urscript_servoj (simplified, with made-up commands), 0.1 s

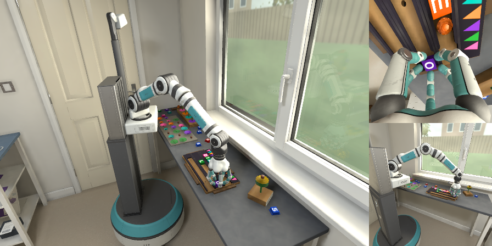R joints 51 55 72 -1 52 9, 478 -512 35, 0 -1 -100, 51 -86 1, 38, tips 0 -27 146, 26 -8 146, 16 22 146, -16 22 146, -25 -8 146. Torso joints 647. Base. Camera 253 -1343 776, 7 90 -42, 99 -10 -6
servoj([0.8839, 0.9663, 1.2594, -0.0095, 0.9057, 0.1518])
rq_move(194)
set_thumb([0.000, -0.027, 0.146])
set_index([0.026, -0.008, 0.146])
set_middle([0.016, 0.022, 0.146])
set_ring([-0.016, 0.022, 0.146])
set_little([-0.025, -0.008, 0.146])
set_torso([0.647])
set_base([0.000, 0.000, 0.0000])

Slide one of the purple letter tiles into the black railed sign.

servoj([0.8827, 0.9592, 1.2687, 0.0145, 0.9503, 0.1385])
rq_move(190)
set_thumb([0.000, -0.029, 0.146])
set_index([0.027, -0.009, 0.146])
set_middle([0.017, 0.023, 0.146])
set_ring([-0.016, 0.022, 0.147])
set_little([-0.027, -0.008, 0.146])
